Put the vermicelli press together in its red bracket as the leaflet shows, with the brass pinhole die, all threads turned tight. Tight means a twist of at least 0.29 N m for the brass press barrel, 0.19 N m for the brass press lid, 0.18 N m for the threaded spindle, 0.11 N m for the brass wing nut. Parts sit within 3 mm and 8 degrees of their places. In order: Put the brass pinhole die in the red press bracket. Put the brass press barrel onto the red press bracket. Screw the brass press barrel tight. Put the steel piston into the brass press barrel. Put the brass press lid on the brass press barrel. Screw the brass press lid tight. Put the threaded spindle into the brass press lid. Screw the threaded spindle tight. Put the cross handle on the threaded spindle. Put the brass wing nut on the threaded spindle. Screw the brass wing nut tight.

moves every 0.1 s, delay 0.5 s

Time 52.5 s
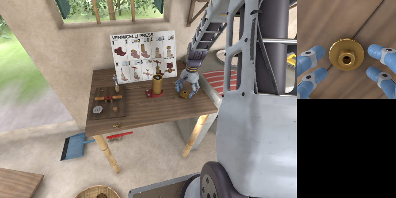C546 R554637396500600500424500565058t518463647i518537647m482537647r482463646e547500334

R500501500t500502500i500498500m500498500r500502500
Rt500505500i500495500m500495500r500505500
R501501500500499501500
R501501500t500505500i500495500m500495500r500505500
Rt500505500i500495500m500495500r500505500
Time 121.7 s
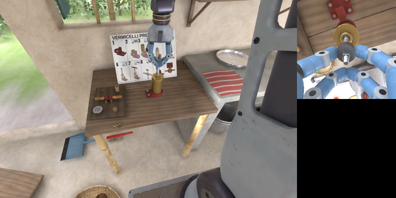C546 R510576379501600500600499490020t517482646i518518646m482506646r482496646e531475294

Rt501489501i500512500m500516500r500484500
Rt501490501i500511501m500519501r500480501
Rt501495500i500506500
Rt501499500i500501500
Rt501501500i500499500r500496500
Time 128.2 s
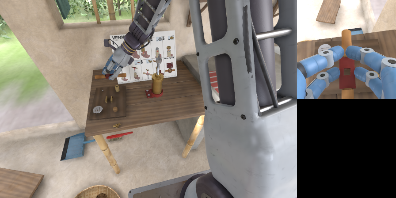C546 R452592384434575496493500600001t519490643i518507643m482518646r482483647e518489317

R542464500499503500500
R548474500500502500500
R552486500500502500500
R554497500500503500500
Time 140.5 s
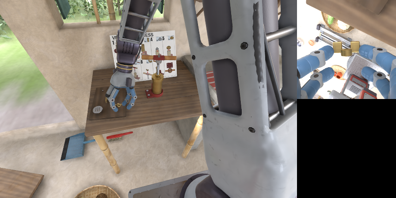C546 R469606346477589461576542550034t519475647i518526647m482530647r482473647e513485309

R522453517517495536500
R523459519519497536500
R525465520521499535500
R528475523522503534500
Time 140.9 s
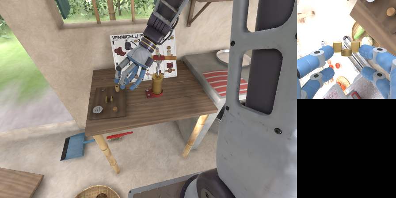C546 R477581353442571461541567562034t519475647i518526647m482530647r482473647e528479303

R531484526522506532500
R535497531522509531500
R537508533522512529500
R535524532520514525500
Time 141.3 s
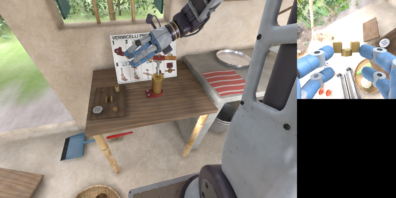C546 R486560361413541472501558581034t519475647i518526647m482530647r482473647e539478301

R530535527518514521500
R519539517512510513500
R507535506505504505500
R501521501
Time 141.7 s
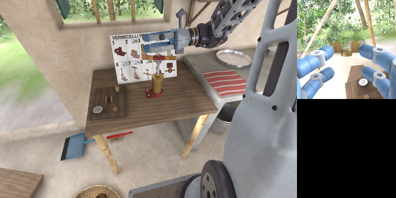C546 R500553373401503490491524597034t519475647i518526647m482530647r482473647e548483311

R500508500
hold
hold
hold
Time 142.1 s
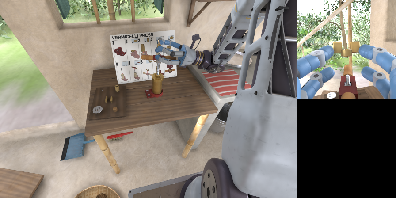C546 R510567383402479505505501600034t519475647i518526647m482530647r482473647e558498330

R499501500501500500500
R498503500501501501500
R498505500
R499505500
R500505500
R500506500
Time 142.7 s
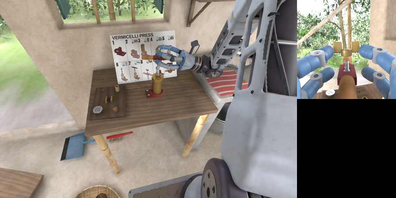C546 R511571383403478505505500600034t519475647i518526647m482530647r482473647e559502333

R500500500
Rm500504500r500496500
hold
hold
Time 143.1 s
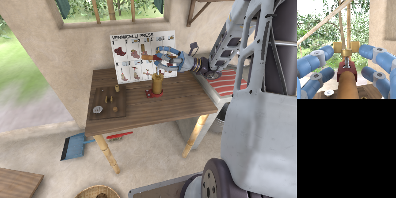C546 R510572383403477506506500600034t519475647i518526647m482530647r482473647e559503335

Rm500504500r500496500
Rm500504500
Rr500496500
Rm500503500r500496500
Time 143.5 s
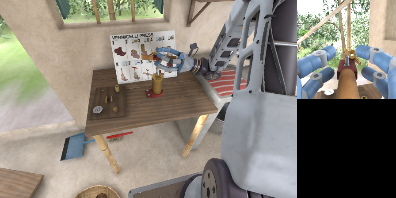C546 R510573383403477506506499600025t519479646i518520646m482531647r482472647e559503335

Rm500503500
Rm500503500r500497500
Rm500503500r500497500
Rr500497500
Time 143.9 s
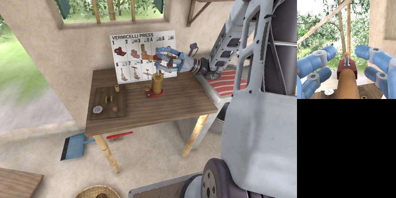C546 R510573383403477506506500600025t519479646i518520646m482535647r482468647e559503335

Rt500491501i500510501m500491500r500507500
Rm500490500
R500495500500499499500
R499483498502498497500
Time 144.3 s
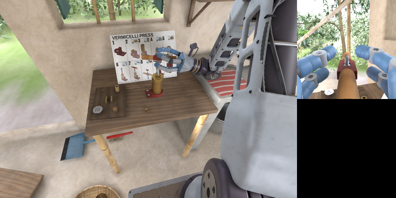C546 R510573383403478506506500600025t519479646i518520646m482539647r482464647e559503335

R497476495507495493500
R494479491515489485500
R491485489521485479500
R490488487524484477500
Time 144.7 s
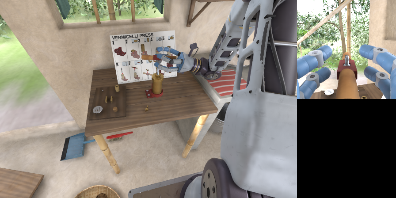C546 R510573383403478506506500600040t519471647i518527646m482533647r482468647e559503335

R490491487524483477500
R491494488524482478500
R491497489524481478500
R492499489523480479500
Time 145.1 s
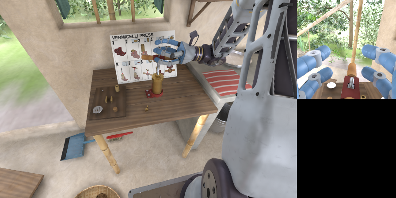C546 R508564380401494492493484598043t519470647i518530647m482530647r482470647e557496328

R492502490523478479500
R492505491522477479500
R491507491521476480500
R492509491520475481500
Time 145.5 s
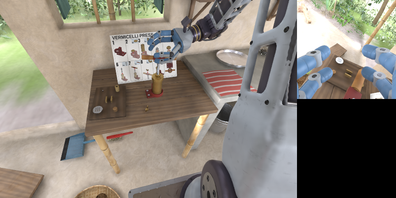C546 R504563374410534471458459581044t519470647i518530647m482530647r482470647e549486316

R492510492519473481500
R492512492519471482500
R492514492517469482500
R493515492516468482500
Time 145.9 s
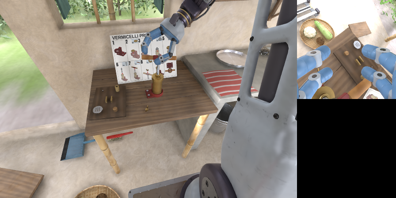C546 R502565369439570463423456546044t519470647i518530647m482530647r482470647e541480307

R493517492514467483500
R494517491513465483500
R494519492512463483500
R494520492510462484500
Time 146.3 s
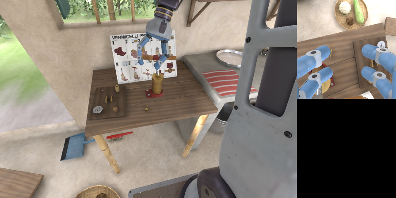C546 R499571366476592469403474497044t519470647i518530647m482530647r482470647e533477300

R495521492508461484500
R495521492507460483500
R495521492505459483500
R496521491503458483500
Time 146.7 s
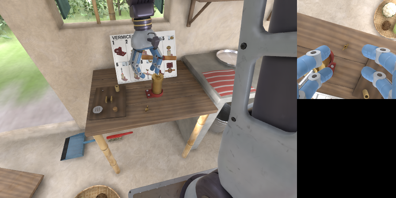C546 R498578363514598486416504446044t519470647i518530647m482530647r482470647e525476294

R496522491502457484500
R496523491500456484500
R497523492498455483500
R497524492497454483500
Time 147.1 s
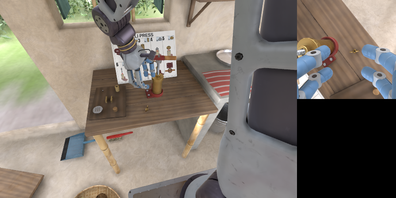C546 R496587360538591513466527410044t519470647i518530647m482530647r482470647e519476289

R498528494495454484500
R499535499493455484500
R502542507494461486500
R506546519496475491500
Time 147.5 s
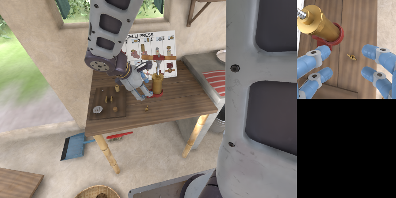C546 R494597357541581541535528411044t519470647i518530647m482530647r482470647e514476286

R508545527497489497500
R508537527
R506525520500499501500
R503512510
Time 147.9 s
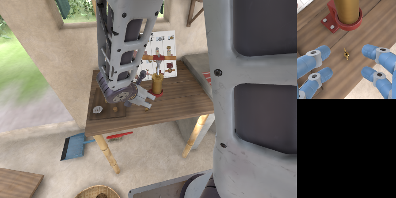C546 R493610357526577558588505453044t519470647i518530647m482530647r482470647e510477287

hold
R500499501
hold
hold
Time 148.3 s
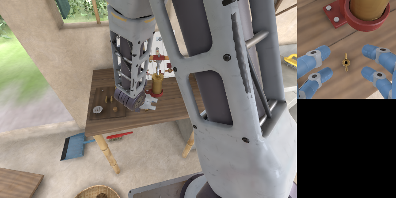C546 R496628366521579558595499468044t519470647i518530647m482530647r482470647e502487305

R502506507501499501500t500501500i500499500m500498500r500502500
R503513513501498501500t500505500i500496500m500495500r500505500
R504517514500498500500t500508500i500492500m500492500r500509500
R504515512t500510500i500489500m500489500r500506500
R503509508t500505500i500495500m500494500r500506500
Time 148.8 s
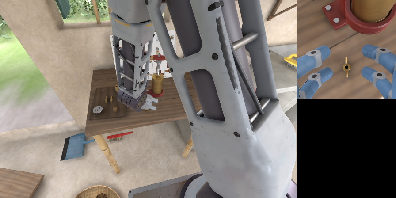C546 R497630368520579559595499469044t519470647i518530647m482530647r482470647e501490309

Rt500505500i500495500m500495500r500505500
R500500500t500503499i500496499m500495498r500506498
Rt500508497i500488496m500488496r500512496
Rt500501500i500499500m500499500r500501500
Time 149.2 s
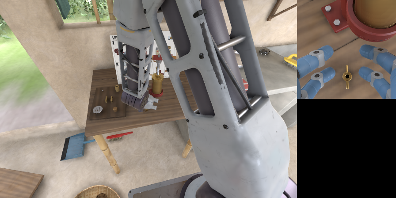C546 R498635373518578559596500471033t519476647i518525647m482525647r482476647e501493315

R500501499500499500500t500499501
R499502499500498500500
hold
Rt500499500
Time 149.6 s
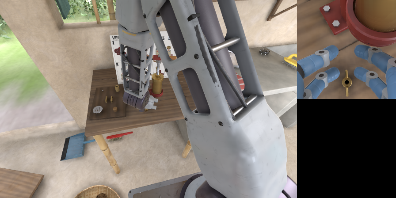C546 R498637374518578560596500471020t519482646i518518646m482518646r482482646e500495317

hold
hold
Rm500485494r500515494
hold
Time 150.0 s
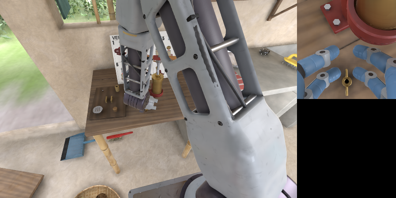C546 R498638374517578560596500473019t519483647i518517646m482517646r482483646e500496318

Rm500485494r500515494
Rm500486492r500514492
hold
hold
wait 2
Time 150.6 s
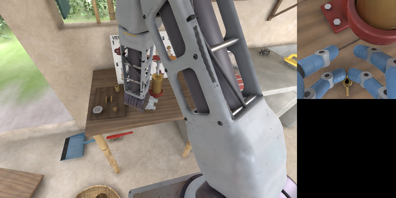C546 R498637374517578560596500473020t519482646i518518646m482508643r482492643e500496318

hold
R503495490
R505488481
R504473480
R503459484
R503449489
R502447494
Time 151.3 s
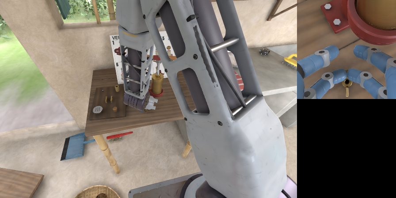C546 R498637374517578560596500473020t519482646i518518646m482507642r482493642e500496318

R501446496
R501445496500501500500
R501445498500504500500
R502445500500509500500
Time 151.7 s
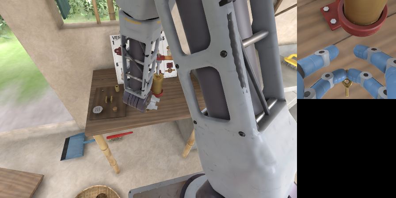C546 R500626366517578560596500473020t519482646i518518646m482507642r482493642e506486306

R505446505500519500500
R507448509499528500500
R508451512499535500500
R508454514499538500500
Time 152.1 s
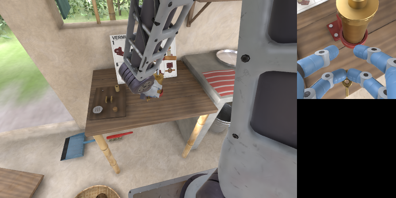C546 R500602364517578560596501472020t519482646i518518646m482507642r482493642e521474284

R510459517499540499500
R513464520499541499500
R516476526500541499500
R519489529500539499500
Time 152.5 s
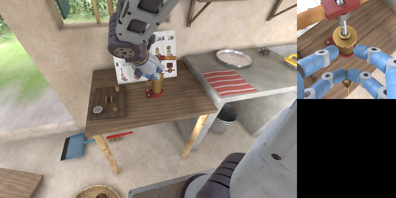C546 R503579366531578554586501448020t519482646i518518646m482507642r482493642e529471273

R518505527500531499500
R515514521500521499500
R508512511500511499500
R503505504
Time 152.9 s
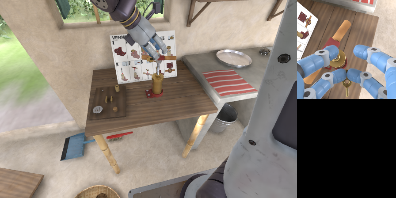C546 R508560372555579527543501410020t519482646i518518646m482507642r482493642e523473283

R501501500501501499500
R500501500
hold
R500500501
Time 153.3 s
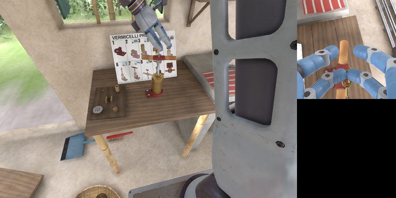C546 R515560382561579499499500400020t519482646i518518646m482507642r482493642e518480301

R501501502498499500500
R502503502496500500500
R501505502497500500500
R500505501
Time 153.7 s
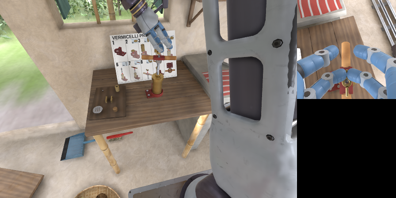C546 R516561382562578497495501400020t519482646i518518646m482507642r482493642e517481303

R500505500
R500506500
R500505500
R500500500
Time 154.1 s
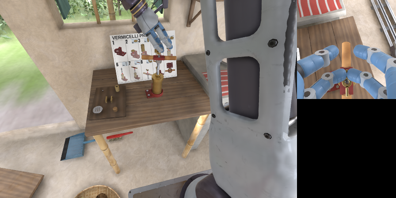C546 R516562383562578495495498400020t519482646i518518646m482507642r482493642e517482305

hold
hold
hold
hold
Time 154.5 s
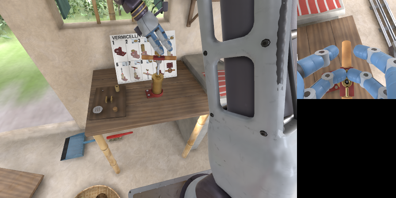C546 R516564383562578495495497400020t519482646i518518646m482508642r482493642e517483306

hold
Rr500512494
Rm500494497r500506497
Rm500499500r500501500
Rt500499500i500501500m500501500r500499500
hold
Rt500498500i500502500m500501500r500499500
Rt500498500i500503500m500501500r500499500
Rt500494500i500506500m500507501r500493501
Rt500492500i500509500m500514502r500486502
Rt500489500i500511500m500518503r500482503
Rt500489500i500512500m500518503r500481503
Rt500489500i500512500m500516502r500483502
Rt500493500i500507500m500511501
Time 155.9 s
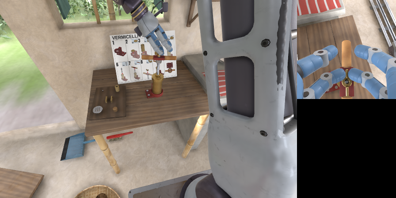C546 R516564383562578495495497400023t519480646i518520646m482510643r482490643e517483306

Ri500504500m500507500
Rr500497500
R500499500
hold
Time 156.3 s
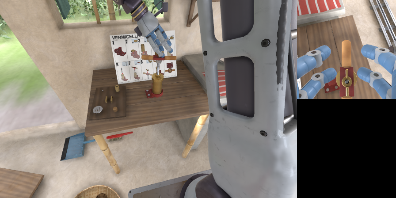C546 R516564383562578495495497400046t519469647i518531647m482526646r482474646e517483306

R498500494501501499500
R494500485502502497500
R493500485502502497500
hold
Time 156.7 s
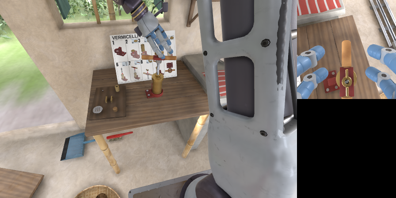C546 R516564383562578495495497400059t519462647i518537647m482537646r482463646e517483306

hold
R501500499
R504500493
R507501487501500501500
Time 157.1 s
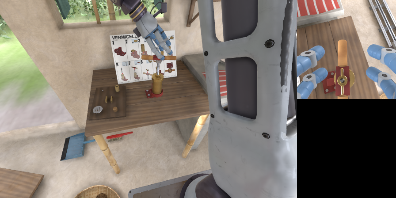C546 R515564380564577495494499400060t519462647i518538646m482538646r482462646e516482304

R506500486
R502500487
R496500486
R491500485r500503500
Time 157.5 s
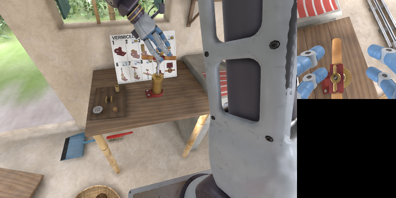C546 R514564378564576495493499400060t519462647i518538646m482538646r482462646e516481303

R485500490r500504500
R481500496r500508500
R480501505r500510500
R485501513r500504500
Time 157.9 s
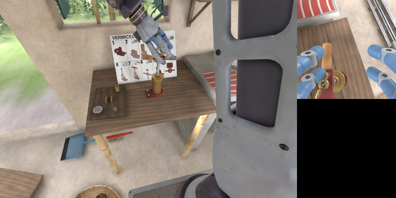C546 R516564373564577496493500400060t519462647i518538646m482538646r482460647e518479298

R494501517
R502500518r500499500
R510500516r500497500
R515500511r500496500
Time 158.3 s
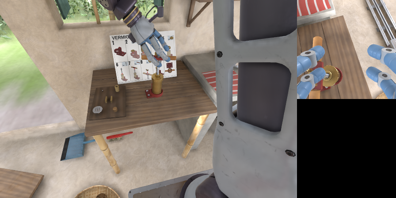C546 R511564369564577496492501400060t519462647i518538646m482538646r482462647e517479296

R517500503r500495500
R518500495r500494501
R513500487r500496500
R508501483
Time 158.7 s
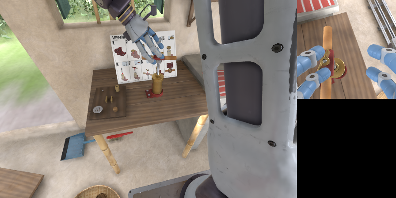C546 R508564375564577496493500400060t519462647i518538646m482538646r482467646e514482302

R499500482
R491500484r500502500
R485500489r500504500
R481500496r500508500
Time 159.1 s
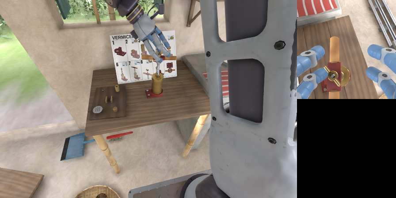C546 R514564377564577496493500400060t519462647i518538646m482538646r482462646e517481302

R480501504r500511500
R484502512r500508500
R493501517
R501500518
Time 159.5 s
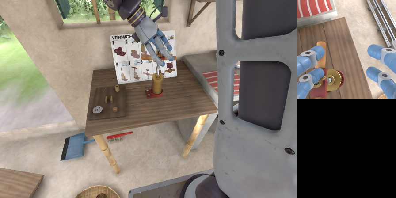C546 R515564370564577496493501400060t519462647i518538646m482538646r482455646e518478296

R509500516
R515500511r500497500
R518500503r500496501
R519500496r500494501
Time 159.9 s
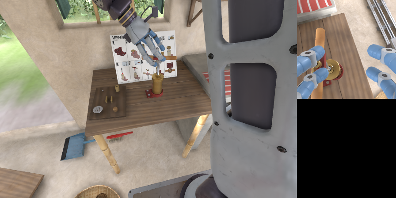C546 R508564371564577496493501400060t519462647i518538646m482538646r482465646e515480299

R513500488r500496501
R507500483r500498500
R499500482
R492501484
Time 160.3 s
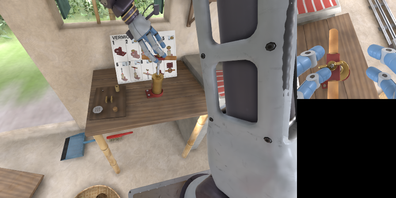C546 R510565377564577496493500400060t519462647i518538646m482538646r482468646e515482303

R485500489r500504500
R481500495r500507500
R481501503r500511499
R484501511r500508499
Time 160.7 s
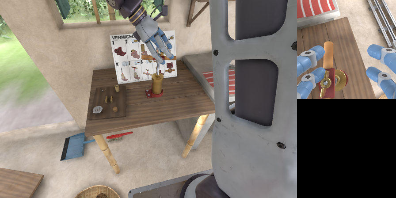C546 R516564373564577496493500400060t519462647i518538646m482538646r482459647e518479299

R493500517
R500500519
R508501516r500498500
R514500511r500496501
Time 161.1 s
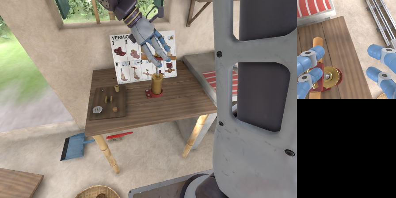C546 R511564369564577496492501400060t519462647i518538646m482538646r482458647e517479297

R518500504r500495501
R519500497r500494501
R514500488r500496500
R508500483r500498500
